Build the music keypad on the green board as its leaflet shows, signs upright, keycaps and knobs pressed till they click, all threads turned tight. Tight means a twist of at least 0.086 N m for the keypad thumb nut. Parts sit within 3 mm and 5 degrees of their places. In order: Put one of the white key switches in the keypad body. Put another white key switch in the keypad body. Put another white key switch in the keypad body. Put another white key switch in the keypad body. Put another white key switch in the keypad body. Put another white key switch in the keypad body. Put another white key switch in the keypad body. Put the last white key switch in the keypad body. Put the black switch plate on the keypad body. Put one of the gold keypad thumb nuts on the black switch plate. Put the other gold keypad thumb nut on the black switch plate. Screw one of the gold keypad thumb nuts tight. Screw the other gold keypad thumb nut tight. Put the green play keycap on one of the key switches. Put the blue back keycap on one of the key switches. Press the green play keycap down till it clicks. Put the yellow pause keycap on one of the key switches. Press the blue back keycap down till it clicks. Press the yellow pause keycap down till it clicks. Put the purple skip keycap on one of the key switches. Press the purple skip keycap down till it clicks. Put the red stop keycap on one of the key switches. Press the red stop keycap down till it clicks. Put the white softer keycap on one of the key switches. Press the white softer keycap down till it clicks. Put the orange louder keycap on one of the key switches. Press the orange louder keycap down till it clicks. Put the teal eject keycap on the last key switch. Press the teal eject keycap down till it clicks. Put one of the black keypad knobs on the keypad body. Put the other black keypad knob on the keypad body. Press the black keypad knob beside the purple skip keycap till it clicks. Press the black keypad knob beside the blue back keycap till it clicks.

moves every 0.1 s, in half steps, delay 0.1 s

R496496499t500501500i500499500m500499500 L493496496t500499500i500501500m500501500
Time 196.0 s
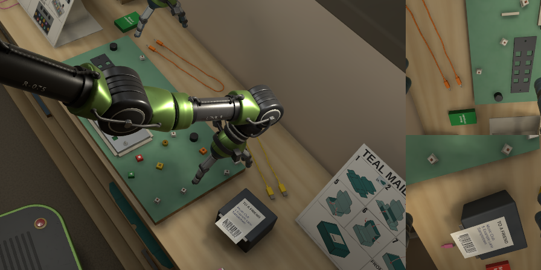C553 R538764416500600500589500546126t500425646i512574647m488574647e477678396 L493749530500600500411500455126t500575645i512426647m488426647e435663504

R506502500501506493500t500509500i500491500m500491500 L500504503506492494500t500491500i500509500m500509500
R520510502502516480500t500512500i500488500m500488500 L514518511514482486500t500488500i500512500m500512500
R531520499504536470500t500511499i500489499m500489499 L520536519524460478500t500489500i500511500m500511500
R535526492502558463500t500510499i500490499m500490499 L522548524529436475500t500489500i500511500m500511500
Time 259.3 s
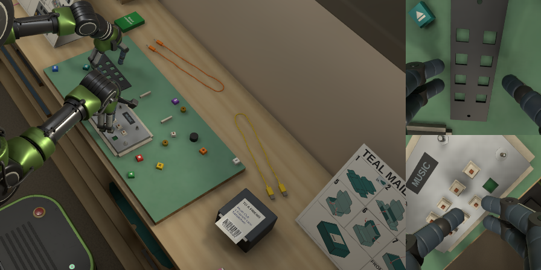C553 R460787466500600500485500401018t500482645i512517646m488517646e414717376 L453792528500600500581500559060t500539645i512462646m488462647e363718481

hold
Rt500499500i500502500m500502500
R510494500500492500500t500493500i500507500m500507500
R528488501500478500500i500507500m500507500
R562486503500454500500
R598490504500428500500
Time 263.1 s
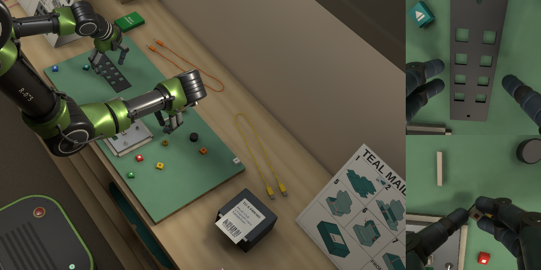C553 R499787467500600499570499429007t500486645i512510647m488510647e445714406 L453792528500600500581500559060t500539645i512462646m488462647e363718481

R368488477502600499500
R366502475502602499500
R372514476502598499500
R396522481503582500500
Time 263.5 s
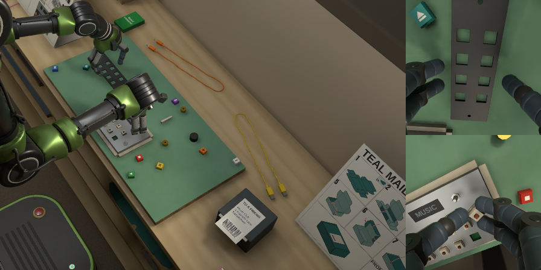C553 R477786463500600499520498402007t500486645i512510647m488510647e422718389 L453792528500600500581500559060t500539645i512462646m488462647e363718481

R425522486504560499500
R457516492503536500500
R479508496
hold
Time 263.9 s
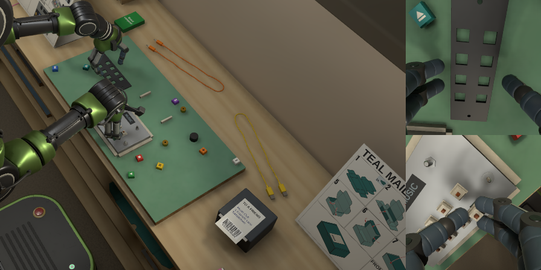C553 R465789461500600500486500401007t500486645i512510647m488510647e412717376 L453792528500600500581500559060t500539645i512462646m488462647e363718481

hold
hold
hold
R498502497
R498506497
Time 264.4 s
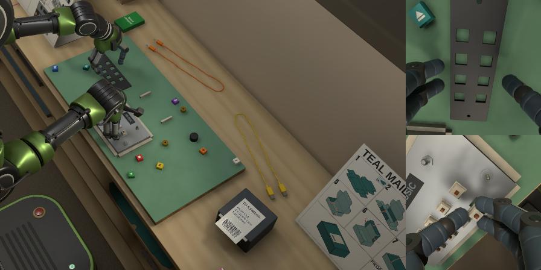C553 R465789461500600500485500401007t500486645i512510647m488510647e411717375 L453792528500600500581500559060t500539645i512462646m488462647e363718481

R498510497497500500500
R496512498
R497512500496500501500
R497512500498500501500
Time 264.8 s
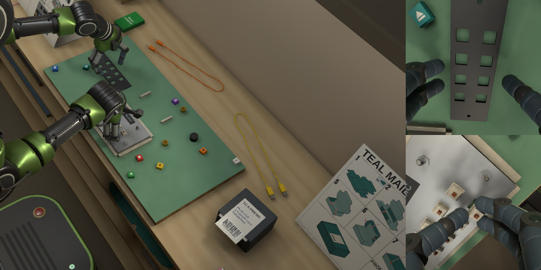C553 R464791461500600498485498401007t500486645i512510647m488510647e412717376 L453792528500600500581500559060t500539645i512462646m488462647e363718481

R499508498
R499506498
hold
R499502498
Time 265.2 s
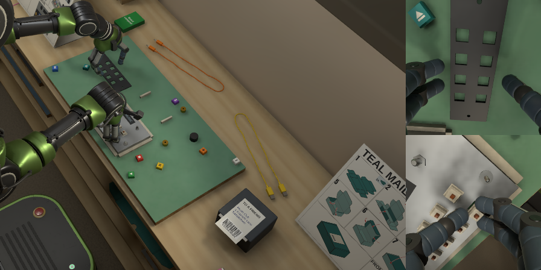C553 R464793461499600498485498401007t500486645i512510647m488510647e412717376 L453792528500600500581500559060t500539645i512462646m488462647e363718481

hold
hold
Rt500502499i500498499m500498499 L499510498t500495500i500505500m500505500
Rt500501500i500499500m500499500 L498522497500498500500
Rt500499500i500502500m500501500 L498526497t500495500i500505500m500505500
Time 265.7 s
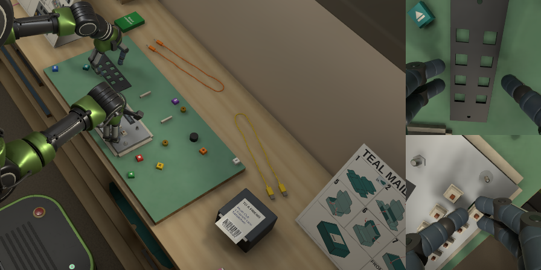C553 R464793461499600498485498401007t500486645i512510647m488510647e412717376 L453793528500600500581500559056t500537646i512464646m488464647e363718481

Rt500497500i500503500m500503500 L498524497t500495500i500505500m500505500
Rt500496500i500504500m500504500 Lt500495500i500505500m500505500
Rt500496500i500504500m500504500 L499506498t500495500i500505500m500505500
R497492500t500496500m500504500 Lt500495500i500500501m500501500
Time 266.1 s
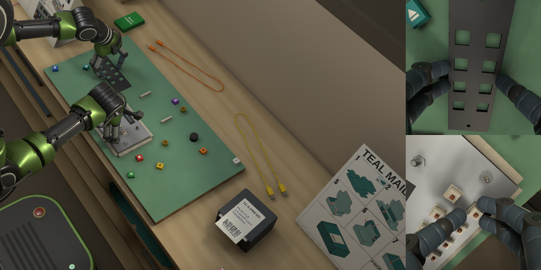C553 R464793461499600498485498401012t500484645i512513646m488513647e412717376 L453797528500600500580500560046t500532646i512469647m488469647e364718482

R497482500i500503500 Lt500495500i500499500
R500470500t500499500i500503500m500503500 Lt500494500
R500462500t500501501i500502500
R499470498m500501500 L496500498t500494500i500501500m500501500
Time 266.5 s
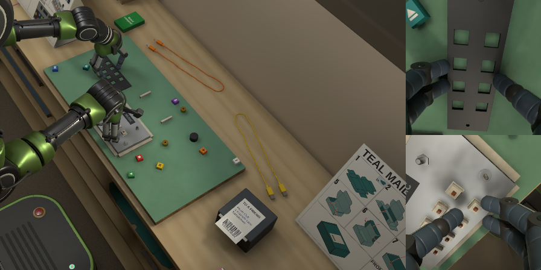C553 R464790461499600498485498401019t500481645i512517647m488517647e412717376 L453796528500600500580500560044t500529646i512468647m488468647e364718482

L496498498t500494500i500501500
L496498498t500493500
L496496498t500494500
L496490498t500497499i500503500m500503500
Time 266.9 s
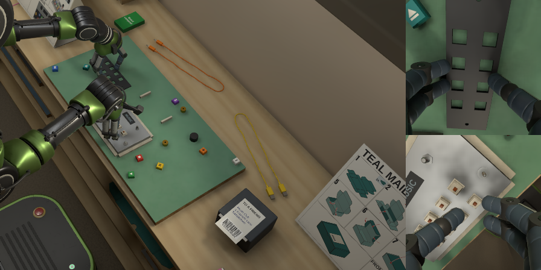C553 R464787460499600498485498401019t500482646i512517647m488517647e411717375 L453796528500600500580500560037t500523646i512468647m488468647e364718482

L499484498t500495498i500505499m500505499
Lt500492496i500508498m500508498
L499490498
hold
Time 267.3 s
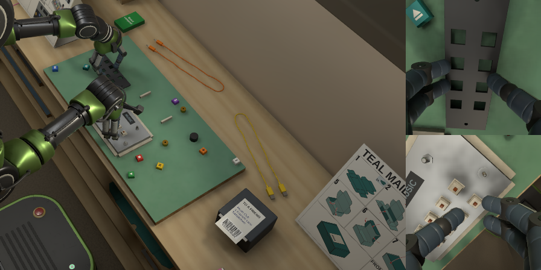C553 R464787461499600498485498401018t500482646i512517647m488517647e411717375 L453794528500600500580500560037t500523645i512469647m488469647e363718481

hold
hold
R519490498500490500500t500496500i500504500m500504500 L502472476
R544484499500476500500t500492500i500507500m500507500 L508446447t500492498i500506499m500507499
R586488498502456499500t500493500 L513444398t500493498m500506499
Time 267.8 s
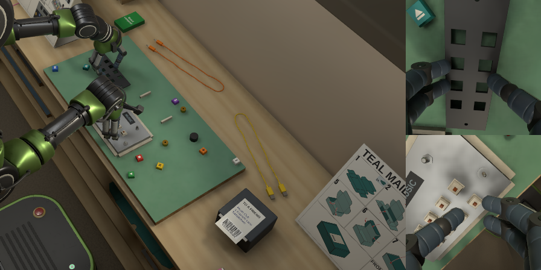C553 R465787460499600498487498401020t500481646i512518647m488518647e412717376 L453793527500600500580500560037t500523645i512469647m488469647e363718481

R619498496502440499500 L517462360
R644510495503428500500 L521480334
R649518496503426500500 L524490325t500494498
R625522497503438500500 L524494322i500505499
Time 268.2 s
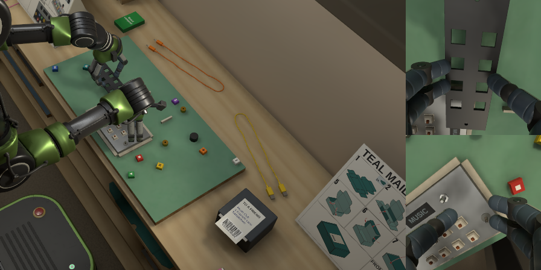C553 R486787460500600499523499403033t500474646i512524647m488524647e426718392 L457785503500600501580500560037t500523645i512469647m488469647e358718478

R590522497503454500500 L522500326
R549518496502472499500 L517508355
R520514497 L510514393
R504508499 L505512436
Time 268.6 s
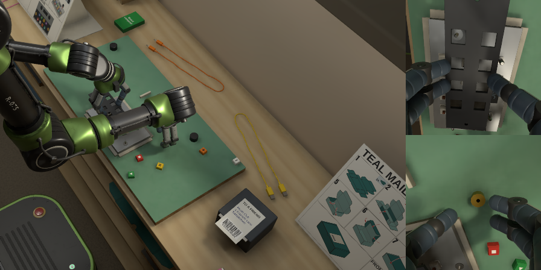C553 R500790460499600500546500411033t500474646i512524647m488524647e437717399 L460786479500600501580500560037t500523645i512469647m488469647e361718477

Lm500505499
R498502501 L498504491
hold
hold
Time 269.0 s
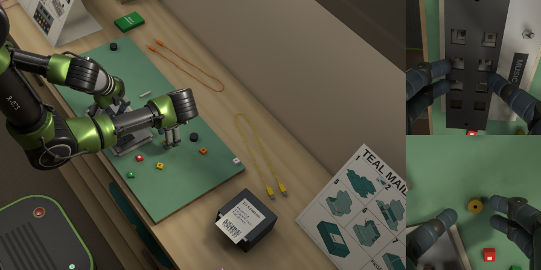C553 R501792459500600500548500412033t500474646i512524647m488524647e438717399 L461787470500600500580500560037t500523645i512468647m488469647e363718476

hold
hold
hold
R497496500
hold
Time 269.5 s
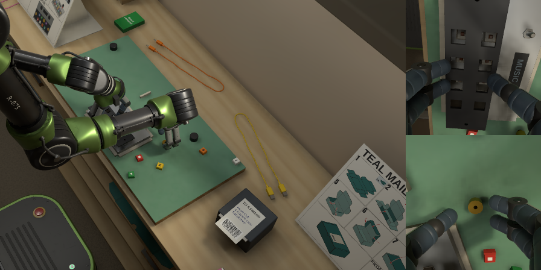C553 R501792459500600500548500412033t500474646i512524647m488524647e438717399 L461787470500600500580500560037t500523645i512468647m488469647e363718476

hold
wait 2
L500500503500502500500
L504502505498502501500
L504504505
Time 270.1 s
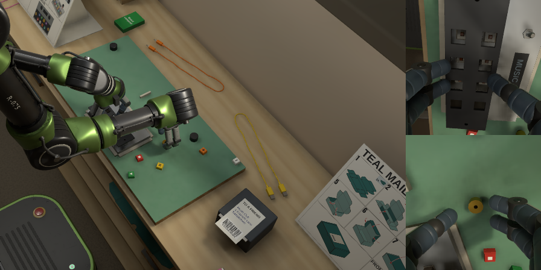C553 R501791459500600500548500412033t500474646i512524647m488524647e438717399 L461788471500600500580500559037t500523645i512468647m488469647e363718476

L502506503
L498510501
L497510500
L497512500
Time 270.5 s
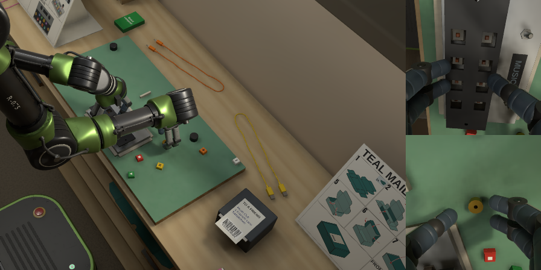C553 R501791459500600500548500412033t500474646i512524647m488524647e438717399 L462789471499600499581501559037t500523645i512468647m488468647e364718476

L497498500
hold
hold
hold
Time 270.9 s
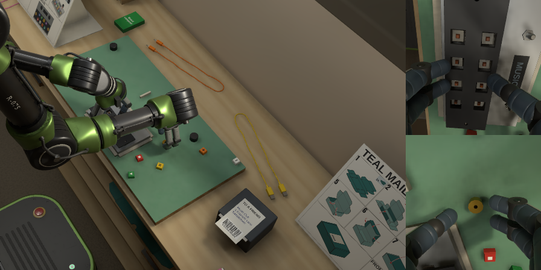C553 R501791459500600500548500412033t500474646i512524647m488524647e438717399 L462789471499600499581501559037t500523645i512468647m488468647e364718476

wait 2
L500492500
L500488500
hold
L497494500
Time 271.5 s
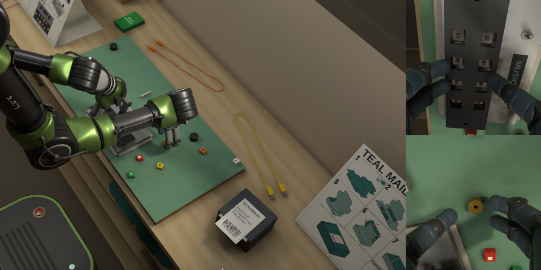C553 R501791459500600500548500412033t500474646i512524647m488524647e438717399 L462788471499600499581501559037t500523645i512468647m488468647e364718476

hold
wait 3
L497500500
L497502500499500498500
L496506501
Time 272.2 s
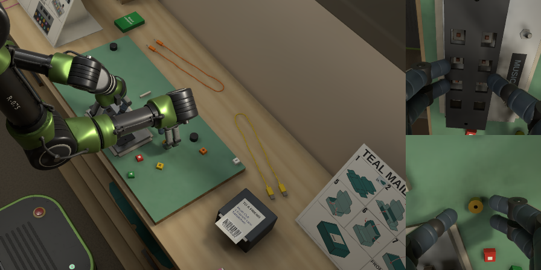C553 R501791459500600500548500412033t500474646i512524647m488524647e438717399 L462788471499600499581501559037t500523645i512468647m488468647e364718476

L497508500
L497510500
L497510500
L497512500
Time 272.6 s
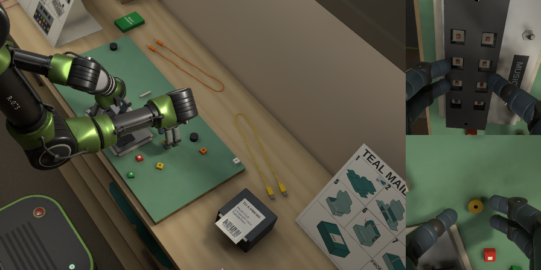C553 R501791459500600500548500412033t500474646i512524647m488524647e438717399 L462789471500600499581501559037t500523645i512468647m488468647e364718477

L497510500
L499510498
L499508498
hold
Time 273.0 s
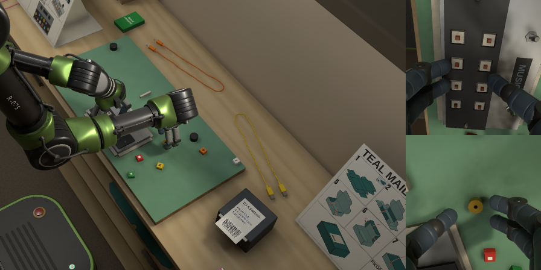C553 R501791459500600500548500412033t500474646i512524647m488524647e438717399 L461791471500600499581501559037t500523645i512468647m488468647e364718476

L497502500
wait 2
R497510500t500505500i500495500m500495500 Lt500496499i500505499
R500522500 Lt500502500i500502499m500502499
R500528500t500505500i500495500m500495500 Lt500509501i500499500m500499500
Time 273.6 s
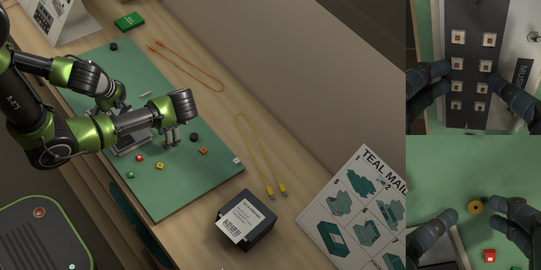C553 R501792459500600500548500412029t500477646i512522647m488522647e438717399 L461792471500600499581501559038t500523645i512469646m488469647e364718476

R500524500t500505500i500495500m500495500 Lt500510500i500498500m500498500
R497514500t500505500i500495500m500495500 Lt500511500
R497506500t500505500i500495500m500495500 L500498500t500506500
Rt500505500i500495500m500495500 L500490500t500502500
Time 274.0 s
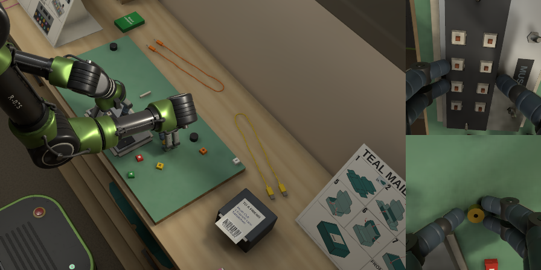C553 R501796460500600500548500412015t500483646i512516647m488516647e439716400 L461792471500600499581501559050t500535645i512468646m488468646e364718476

Rt500505500i500495500m500495500 L497482500
Rt500506500i500495500m500494500 L497472500t500499500
Rt500503499i500498499m500498499 L497470500
R497494500t500505497i500496498m500496498 L497476500
